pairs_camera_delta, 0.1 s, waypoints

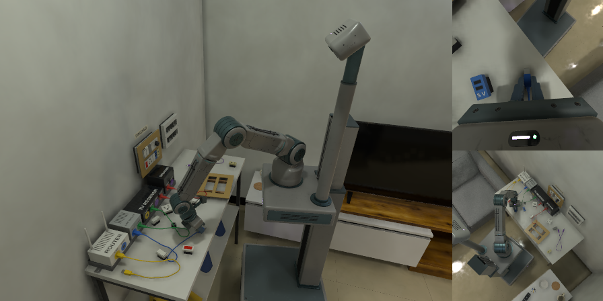R -118 358 1255, 30 66 69, 66 38 -65, 14. Camera 961, 1 -86 -51

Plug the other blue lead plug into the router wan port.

position x=+1 y=-15 z=-8 grip=-14
